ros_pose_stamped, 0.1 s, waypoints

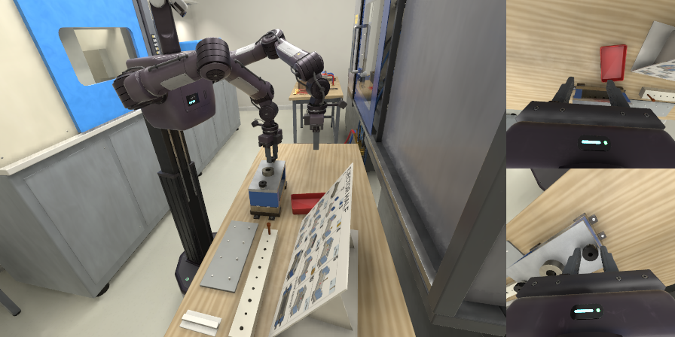R 400 99 147, 0 -1 -100, 21 98 -1, 37. L 589 106 238, 0 0 -100, 25 -97 0, 62. Base. Camera 806 -739 624, -45 75 -49, 88 47 -10
right_pose: {position: {x: 0.3995, y: 0.0990, z: 0.1473}, orientation: {x: 0.104, y: 0.995, z: -0.003, w: 0.001}}
right_gripper: {position: 0.0368}
left_pose: {position: {x: 0.5892, y: 0.1056, z: 0.2377}, orientation: {x: 0.992, y: 0.124, z: 0.002, w: 0.001}}
left_gripper: {position: 0.0617}
base: {forward: 0.0000, left: 0.0000, turn_left: 0.000}

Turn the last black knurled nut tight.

right_pose: {position: {x: 0.3992, y: 0.0990, z: 0.1471}, orientation: {x: -0.131, y: 0.991, z: -0.003, w: 0.001}}
left_pose: {position: {x: 0.5889, y: 0.1060, z: 0.2378}, orientation: {x: 0.992, y: 0.124, z: 0.004, w: 0.000}}
base: {forward: 0.0003, left: -0.0001, turn_left: 0.000}
